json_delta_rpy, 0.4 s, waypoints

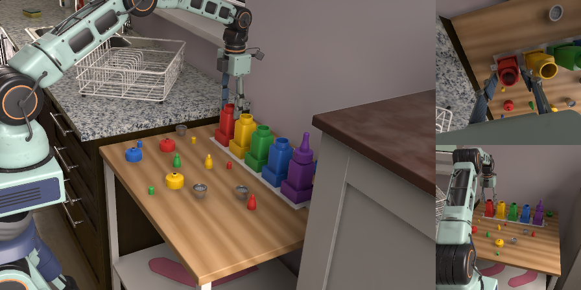R 675 138 121, 1 0 -100, 4 -100 0, 62. Base. Camera -85 -1015 700, 47 75 -46, 86 -51 5

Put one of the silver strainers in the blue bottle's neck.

{"arm": {"position": {"x": -33.5, "y": -33.7, "z": 50.2}, "rotation": {"roll": 0.0, "pitch": -0.1, "yaw": -0.3}}, "base": {"forward": -0.1, "left": 0.0, "turn_left": 0.0}}
